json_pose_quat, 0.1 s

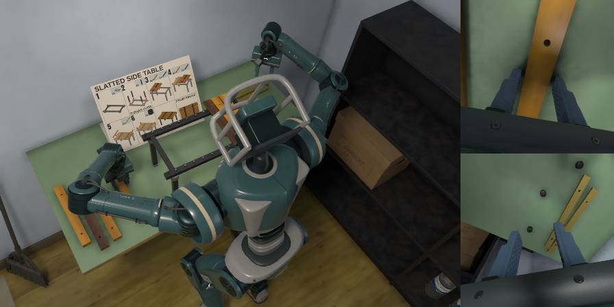R 422 -407 273, 1 0 -100, 82 58 0, 42. L 479 256 18, 0 0 -100, -10 -99 0, 42. Base. Camera -384 540 1416, 41 -42 -81, -64 -77 7
{"right": {"position": [0.422, -0.407, 0.273], "rotation": [0.004, 0.460, 0.888, 0.000], "gripper": 0.042}, "left": {"position": [0.479, 0.256, 0.018], "rotation": [0.001, -0.999, 0.050, 0.002], "gripper": 0.042}, "base": [0.000, 0.000, 0.000]}

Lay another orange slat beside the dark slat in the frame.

{"left": {"position": [0.478, 0.256, 0.016], "rotation": [0.001, -0.999, 0.050, 0.001]}}
